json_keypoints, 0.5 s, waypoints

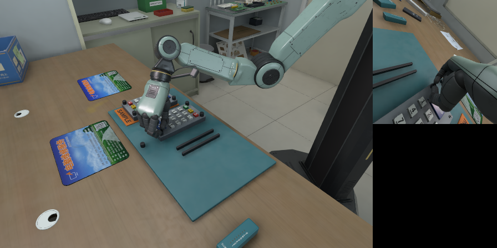R 702 131 40, -1 0 -100, 50 87 0, 0, tips 22 42 129, 24 69 131, 8 52 83, -13 49 74. Base. Camera 656 705 522, -6 -78 -62, -100 9 -2
{"arm": {"points": [702.7, 131.5, 160.2, 697.0, 122.7, 40.3, 707.0, 140.1, 40.2], "thumb": [21.8, 41.7, 128.6], "index": [24.2, 69.5, 130.8], "middle": [7.8, 52.4, 83.1], "ring": [-13.3, 48.7, 74.5]}, "base": [0.0, 0.0, 0.000]}

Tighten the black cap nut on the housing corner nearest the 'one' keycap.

{"arm": {"points": [699.9, 129.5, 160.2, 690.5, 126.2, 40.2, 709.2, 133.1, 40.2], "thumb": [22.8, 48.6, 125.6], "index": [25.2, 62.5, 127.9], "middle": [7.9, 52.9, 77.8], "ring": [-13.3, 50.0, 69.0]}, "base": [0.0, 0.0, -0.001]}
